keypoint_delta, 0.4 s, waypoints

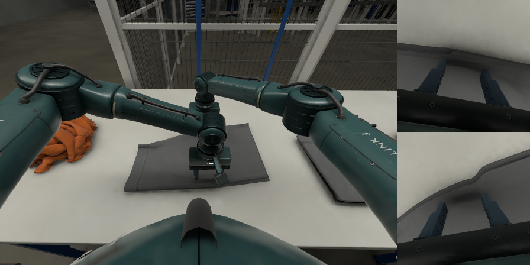R 20 448 469, -1 100 1, 100 1 3, 60. L 29 448 252, -1 100 0, -100 -1 -3, 60. Base. Head 0 45. Camera 1289, 0 71 71, 100 0 0

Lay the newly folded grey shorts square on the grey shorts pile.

R500523500 L500523500
